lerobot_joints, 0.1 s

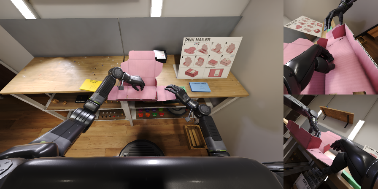R joints -5 23 2 96 113 -43 -90, 453 -193 35, 57 55 -60, 43 42 80, 86, tips 15 -4 124, 21 97 125, 4 97 125, -13 97 122, -28 98 106. L joints 40 13 -33 75 68 -72 -55, 510 15 21, 4 -19 -98, -16 97 -19, 11, tips 14 -34 124, 21 -60 126, 4 -60 125, -13 -61 121, -27 -63 109. Torso joints 308. Base. Head 0 54. Camera 76 -1 587, 56 0 -83, 0 -100 0
{"right_j1.pos": -4.7, "right_j2.pos": 23.2, "right_j3.pos": 1.6, "right_j4.pos": 96.4, "right_j5.pos": 112.9, "right_j6.pos": -43.1, "right_j7.pos": -89.7, "right_grip.pos": 89, "right_thumb_x.pos": 15.3, "right_thumb_y.pos": -3.7, "right_thumb_z.pos": 124.2, "right_index_x.pos": 20.7, "right_index_y.pos": 97.0, "right_index_z.pos": 125.0, "right_middle_x.pos": 3.9, "right_middle_y.pos": 96.9, "right_middle_z.pos": 125.3, "right_ring_x.pos": -12.6, "right_ring_y.pos": 97.5, "right_ring_z.pos": 121.9, "right_little_x.pos": -28.0, "right_little_y.pos": 97.7, "right_little_z.pos": 105.8, "left_j1.pos": 39.9, "left_j2.pos": 12.8, "left_j3.pos": -32.7, "left_j4.pos": 74.7, "left_j5.pos": 67.7, "left_j6.pos": -72.3, "left_j7.pos": -55.2, "left_grip.pos": 11, "left_thumb_x.pos": 14.2, "left_thumb_y.pos": -34.2, "left_thumb_z.pos": 124.4, "left_index_x.pos": 20.7, "left_index_y.pos": -60.1, "left_index_z.pos": 125.7, "left_middle_x.pos": 4.3, "left_middle_y.pos": -59.9, "left_middle_z.pos": 125.2, "left_ring_x.pos": -12.5, "left_ring_y.pos": -60.7, "left_ring_z.pos": 121.4, "left_little_x.pos": -27.1, "left_little_y.pos": -63.1, "left_little_z.pos": 109.2, "t1.pos": 307.9, "forward.pos": 0.0, "left.pos": 0.0, "turn_left.pos": 0.0, "pan.pos": -0.1, "tilt.pos": 54.1}

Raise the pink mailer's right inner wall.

{"right_j1.pos": -3.2, "right_j2.pos": 30.9, "right_j3.pos": -4.2, "right_j4.pos": 104.7, "right_j5.pos": 103.1, "right_j6.pos": -34.6, "right_j7.pos": -72.6, "right_grip.pos": 89, "right_thumb_x.pos": 14.9, "right_thumb_y.pos": -3.2, "right_thumb_z.pos": 124.3, "right_index_x.pos": 20.7, "right_index_y.pos": 97.2, "right_index_z.pos": 125.0, "right_middle_x.pos": 3.9, "right_middle_y.pos": 97.2, "right_middle_z.pos": 125.2, "right_ring_x.pos": -12.6, "right_ring_y.pos": 97.7, "right_ring_z.pos": 121.9, "right_little_x.pos": -28.1, "right_little_y.pos": 97.8, "right_little_z.pos": 105.9, "left_j1.pos": 39.0, "left_j2.pos": 12.6, "left_j3.pos": -32.8, "left_j4.pos": 73.7, "left_j5.pos": 67.8, "left_j6.pos": -71.7, "left_j7.pos": -56.3, "left_grip.pos": 23, "left_thumb_x.pos": 18.5, "left_thumb_y.pos": -22.4, "left_thumb_z.pos": 126.6, "left_index_x.pos": 21.5, "left_index_y.pos": -60.7, "left_index_z.pos": 125.4, "left_middle_x.pos": 4.3, "left_middle_y.pos": -60.0, "left_middle_z.pos": 125.1, "left_ring_x.pos": -12.5, "left_ring_y.pos": -60.6, "left_ring_z.pos": 121.4, "left_little_x.pos": -27.3, "left_little_y.pos": -63.2, "left_little_z.pos": 109.2, "t1.pos": 307.4, "forward.pos": 0.1, "left.pos": 0.0, "turn_left.pos": 0.0, "pan.pos": 0.0, "tilt.pos": 54.1}
